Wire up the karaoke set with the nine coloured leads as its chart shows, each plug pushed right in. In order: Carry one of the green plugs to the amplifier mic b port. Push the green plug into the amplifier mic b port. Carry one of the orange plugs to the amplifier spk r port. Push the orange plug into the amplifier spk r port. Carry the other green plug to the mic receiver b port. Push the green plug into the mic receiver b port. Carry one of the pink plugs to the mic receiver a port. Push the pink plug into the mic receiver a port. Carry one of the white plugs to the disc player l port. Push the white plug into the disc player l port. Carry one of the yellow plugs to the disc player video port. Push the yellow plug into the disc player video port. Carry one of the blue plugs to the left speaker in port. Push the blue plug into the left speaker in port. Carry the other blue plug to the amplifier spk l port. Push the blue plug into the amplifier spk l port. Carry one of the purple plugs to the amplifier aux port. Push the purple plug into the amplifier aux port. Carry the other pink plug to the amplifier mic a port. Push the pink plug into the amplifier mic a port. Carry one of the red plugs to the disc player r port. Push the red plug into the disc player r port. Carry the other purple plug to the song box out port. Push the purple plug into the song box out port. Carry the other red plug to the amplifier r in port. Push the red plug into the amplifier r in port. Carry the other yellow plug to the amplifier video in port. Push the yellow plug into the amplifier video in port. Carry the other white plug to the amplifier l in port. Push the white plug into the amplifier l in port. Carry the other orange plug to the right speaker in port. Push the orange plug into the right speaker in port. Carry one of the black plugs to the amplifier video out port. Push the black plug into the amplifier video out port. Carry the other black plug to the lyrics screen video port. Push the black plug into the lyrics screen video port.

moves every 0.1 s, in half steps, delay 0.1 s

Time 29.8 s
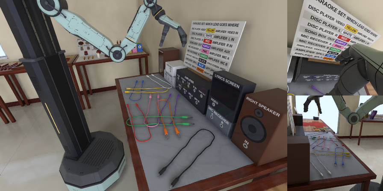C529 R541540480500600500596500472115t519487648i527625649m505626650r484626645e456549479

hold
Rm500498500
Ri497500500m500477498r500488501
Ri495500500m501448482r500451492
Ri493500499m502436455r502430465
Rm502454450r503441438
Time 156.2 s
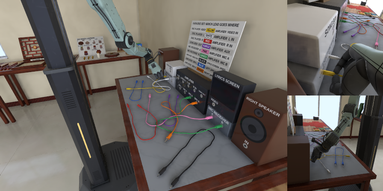C529 R534622543542590513515508401000t520545629i525564630m508554576r486552568e466533497

R500500500500500500500
hold
R502500499
hold
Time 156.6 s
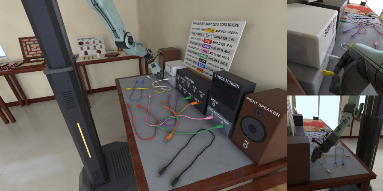C529 R534622543542590513514508401000t521545629i525564630m508554576r486552568e466533497

R500500500
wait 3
Rt504520488i504481488
Rt504517490i503485491m500500501r500499501
Rt503506496i501497496m500499506r500498505
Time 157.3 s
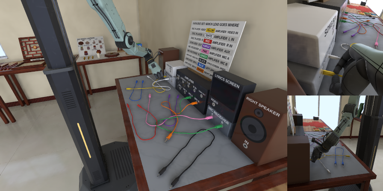C529 R534622543542590513514508401000t521545629i525564630m508554576r486552568e466533497

Rt502494499i499510500m500501509r500500508
Rt501490501i498513501m500499511r500498510
Rt501489501i498514501m500498506
Rt500493501i499507501m500499505r500498504
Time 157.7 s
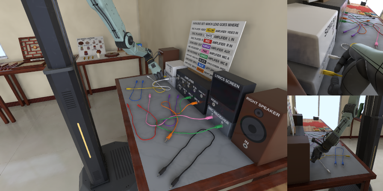C529 R534622543542590513515508401006t522538629i524574630m508553586r487550577e466533497

Rt500498500i500502500
Rt500501500i500499500
R493496498
R484488497500498500500
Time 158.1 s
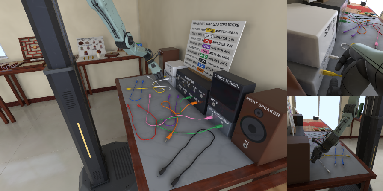C529 R534622543542590513515508401012t522534629i523578630m508552590r487548579e466533497

R470480492501496502500
R457474487501492502500
R450470484499484503500
R450470484497474503500
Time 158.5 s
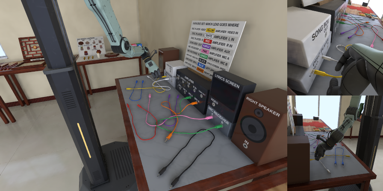C529 R526617541540590516520508402011t522535629i523578630m508552590r487548580e460539489

R454472482495466504500
R455474482494456506500
R455480482494448506500
R454490482493446505500
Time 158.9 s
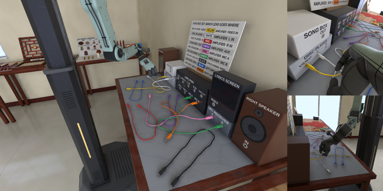C529 R515611538530593523547506412011t522535629i523578630m508552590r487548580e450546473

R454496482491444505500
R456498484491444505500
R456500484492446503500
R454500484492446501500
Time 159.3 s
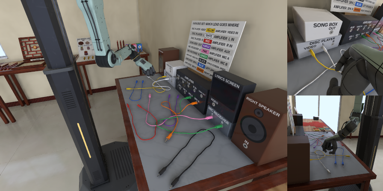C529 R504610534516595526579504439011t522535629i523578630m508552590r487548580e443550455

R456502484490448501500
R461506486492452501500
R466512489494458500500
R473526490496468499500
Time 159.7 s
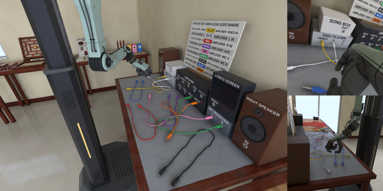C529 R494611531506597524596501473011t522535629i523578630m508552590r487548580e438550440

R480536492496478501500
R488538496498488501500
R496530499
hold
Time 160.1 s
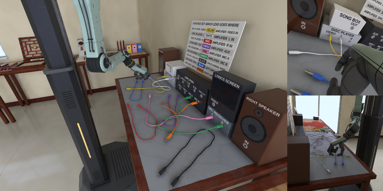C529 R490618529502598521599500488011t522535629i523578630m508552590r487548580e437550434

hold
hold
hold
R500510511
R499520522500502500500
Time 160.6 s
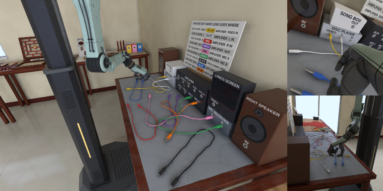C529 R490619529502598522599500488011t522535629i523578630m508552590r487548580e437550434

R498526520
R500528511
R500524506
R499520503500502500500
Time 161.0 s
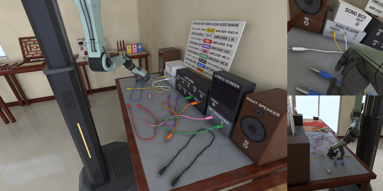C529 R490624533503598522599500487011t522535629i523578630m508552590r487548580e438550439

R500518500
R501514502
R501506510
R500500519
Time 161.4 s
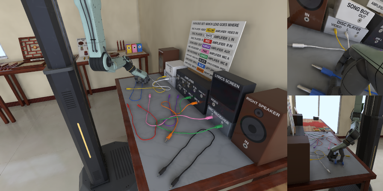C529 R490629534503598522599500486011t522535629i523578630m508552590r487548580e438550441

R502500523
R502500523
R501502515
hold
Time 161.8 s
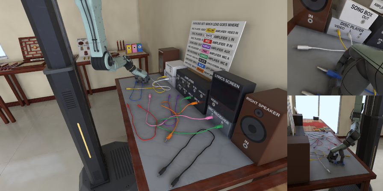C529 R490629538503598522599500486011t522535629i523578630m508552590r487548580e439551445

hold
hold
R500504500i500498500
Rt500503500i501495500
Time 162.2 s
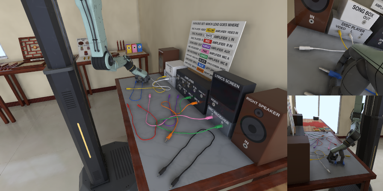C529 R491629539503598522599500486011t523536629i523578630m508552590r487548580e440551446

hold
Rt500503500i501495500
Ri500495500
Rt500502500
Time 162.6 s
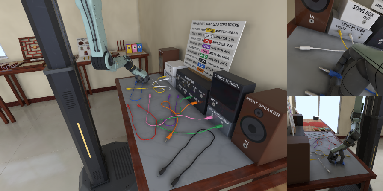C529 R490629539503598522599500486006t523538628i524573630m508552590r487548580e440551446

Rt499502501i500496501
Rt500501499i501497498
Rt501509496i502491495m500500497r500500497
Rt502516492i503485490m500499496r500500496
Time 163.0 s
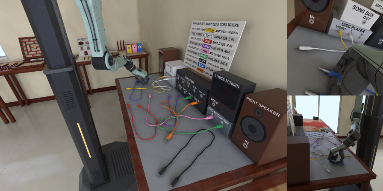C529 R491629539503598522599500486003t522539628i524569631m508552590r487548580e440551446

Rt502518491i503484490
R502502499t502517493i503484492m500500496r500500497
R502504499t501512495i502488494m500500496r500500497
Rt501508498i501492497m500500496r500500497
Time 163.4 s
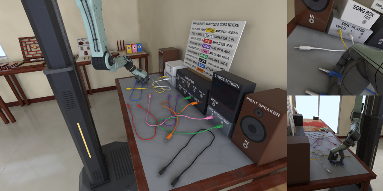C529 R491629539503598522599500486000t523541627i525568629m508552585r487548575e440551446

R499506498t502510496i502490495m500500496r500501497
Rt502513495i503488494m500500496r500501497
Rt502515494i503486493m500500496r500501497
R500504500t502516492i502484491m500501497r500501497
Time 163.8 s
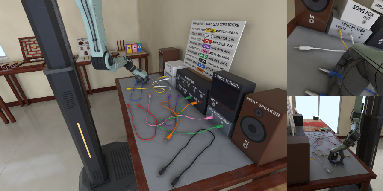C529 R491629539503598522599500486000t523541627i526568630m508552580r487549571e440550446

Rt502518491i499483489
Rt503518491i498483490m500502498r500501498
Rr500502499
Ri502483490
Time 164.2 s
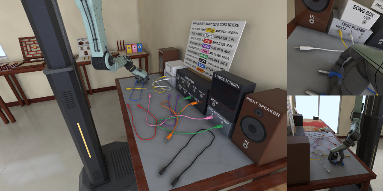C529 R491629539503598522599500486000t521541627i527567630m508553577r487550568e440551446

hold
hold
hold
R501478497
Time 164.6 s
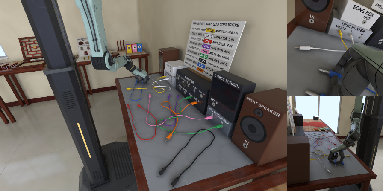C529 R491629539503598522599500486001t522541627i525567630m508554575r487552568e440551446

R504454499501504502500
R516436503501514504500t504516492i503485492
R528432507501526508500t504518490i503483490
R543450513503540514500
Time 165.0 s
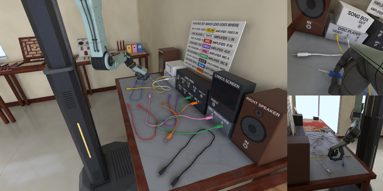C529 R492620539503597522598502481001t522541628i525567630m508554575r487552568e439551446

R552476516505550515500t504518491i503483490
R554492515507552514500
R551496514507548513500
R544496510505540509500
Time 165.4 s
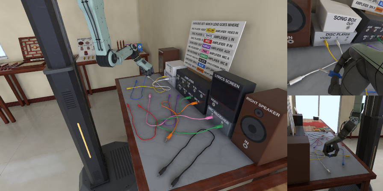C529 R502613542500596526585514449001t522541628i525567630m508554575r487552568e444550458

R535496509505532507500
R526498508505526507500
R519496506503520503500
R510498503
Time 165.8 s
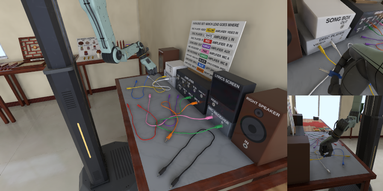C529 R510613544501595530568522429001t523541628i525567630m508554575r487552568e450548468

R503500501500502500500t503515493i503487493r500500499
Rt503511495i502491495m500500499r500500498
Rt502508497i500493496
Ri498492496r499500500
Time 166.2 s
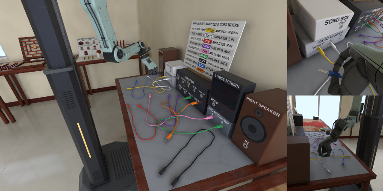C529 R512612545502595531564522427001t523541628i528567630m508554575r487552567e451547469

Ri500492496r500500501
hold
B500500507
B500500520
